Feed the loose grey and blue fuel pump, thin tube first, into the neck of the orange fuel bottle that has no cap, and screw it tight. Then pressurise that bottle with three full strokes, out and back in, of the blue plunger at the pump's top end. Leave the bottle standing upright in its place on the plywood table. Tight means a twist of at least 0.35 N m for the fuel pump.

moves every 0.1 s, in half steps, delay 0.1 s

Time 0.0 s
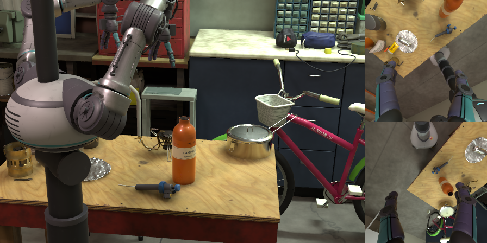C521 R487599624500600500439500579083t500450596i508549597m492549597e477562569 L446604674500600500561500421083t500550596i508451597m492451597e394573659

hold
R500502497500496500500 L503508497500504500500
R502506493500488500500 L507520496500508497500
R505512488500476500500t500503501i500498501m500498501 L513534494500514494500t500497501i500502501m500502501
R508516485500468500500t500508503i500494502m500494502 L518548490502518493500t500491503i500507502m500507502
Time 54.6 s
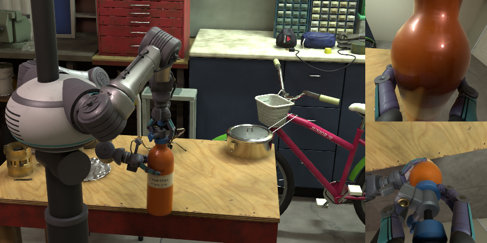C521 R486658625500600500597500477032t500478595i508520597m492523597e487580581 L485682625597521486486501401074t500545596i508460597m492459597e431627660

R499498498500514500500 Li500523500m500526500
R499498498498514501500
R499498498498514501500
R499500498500514500500
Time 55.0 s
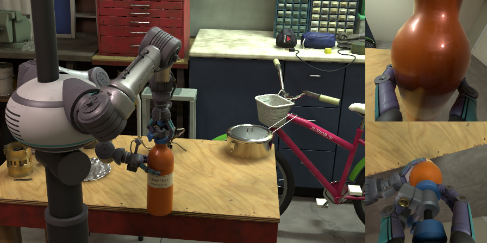C521 R486658625500600500596500471032t500478595i508520597m492523597e487580581 L485682625597521486485501401074t500545596i508460597m492459598e431627660

R499498498500514500500
R499498498500514500500
R502498499499514498500
R502498499499514498500
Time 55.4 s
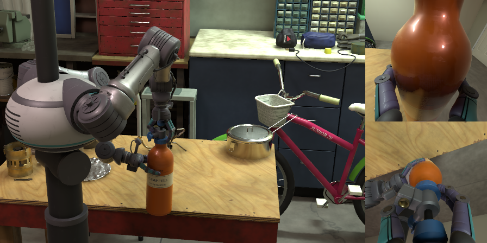C521 R486658625500600500594500465032t500478595i508520597m492523597e487580581 L485682625597521485485500401074t500545596i508460597m492459598e431627660

R499498498500516500500
R499498498498516501500
R499498498498514501500
R500498500500514500500
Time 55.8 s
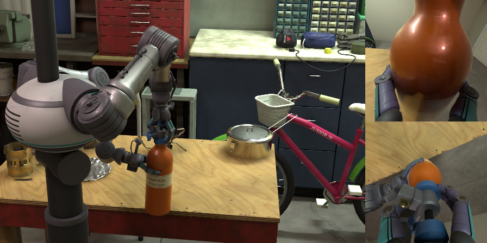C521 R486658625500600500591500458032t500478595i508520597m492523597e486580582 L485682625597521485485500401073t500543595i508460597m492459598e431627660

R502498499499516498500
R500498497499516498500
R497498500500496500500 L500498500500500500500
hold
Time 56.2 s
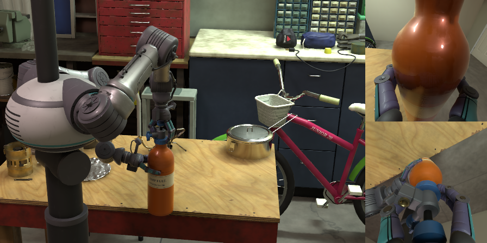C521 R486658625500600500587500451032t500478595i508520597m492523597e485579582 L485682625597521486485500401072t500543596i508459597m492459598e431627660

hold
R499498498
hold
hold
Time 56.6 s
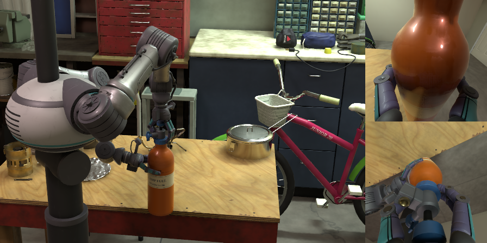C521 R486658625500600500589500455032t500478595i508520597m492523597e485580582 L485682625597521485484501401073t500543596i508459597m492458597e431627660

hold
hold
hold
Rt500522492i500482494m500479493
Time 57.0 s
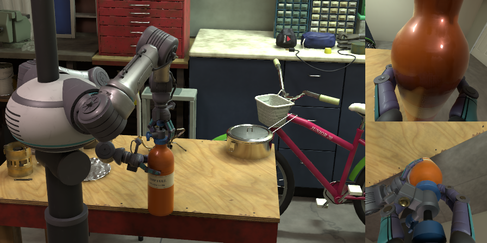C521 R486658625500600500589500455032t500478595i508520597m492523597e485579582 L485682625597521485485500401073t500543596i508459597m492458597e431627660

Rt500508499i500493499m500492499
Rt500499500i500501500m500501500
hold
Ri500501500m500501500
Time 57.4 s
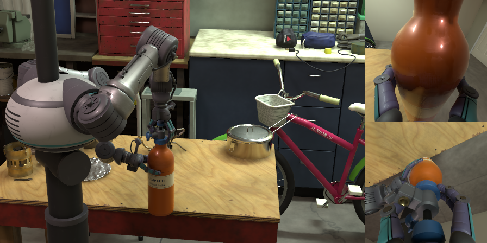C521 R486658625500600500589500455035t500476596i508521597m492524597e485579582 L485682625597521485485500401073t500543596i508459597m492458597e431627660

Rt500500499
Rt500498500i500502500m500503500 Lt500463497i500525500
Rt500497500i500503500
Rm500502500 L499496498
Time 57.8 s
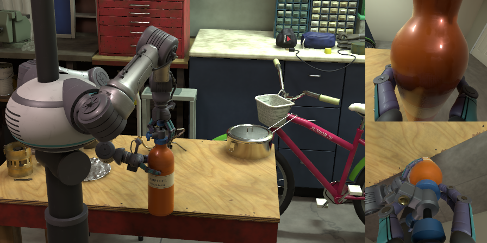C521 R486658625500600500589500455038t500475595i508523597m492526597e485579582 L485682625597521485485500401073t500542596i508458597m492458597e431627660

Rt500499500
R500498500500498500500
R500494500500484500500t500501500
R499488498500472500500t500501501i500499500m500499500
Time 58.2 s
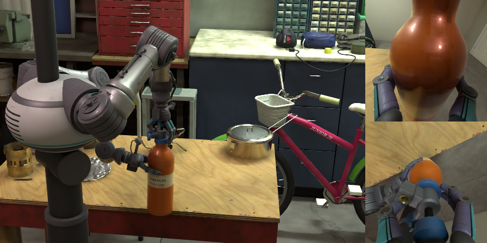C521 R486658625500600500590500455042t500473595i508526597m492527597e486579582 L485682625597521485485500401073t500542596i508457597m492457597e431627660

R500472497500474500500t500503501i500497500m500498500
R502458499500482500500t500508499i500494499m500494499
R499452498t500500499i500501500m500499500
R499454498t500498500i500502500
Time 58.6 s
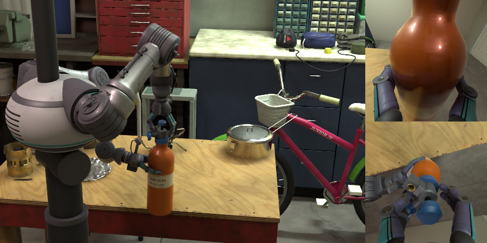C521 R486652625500600500596500472037t500476596i508523597m492525597e486577579 L485682625597521485485500401073t500542596i508457597m492457597e431627660

R499468498
R500482500
R500492500
hold
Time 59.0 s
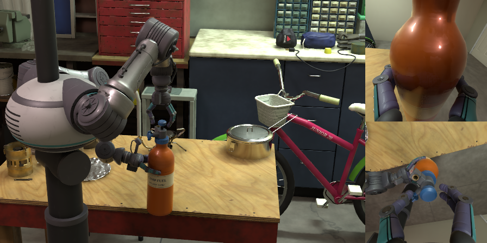C521 R486645625500600500596500472039t500474596i508525597m492525597e486574577 L485682625597521485485500401073t500542596i508457597m492457597e431627660

hold
hold
hold
hold
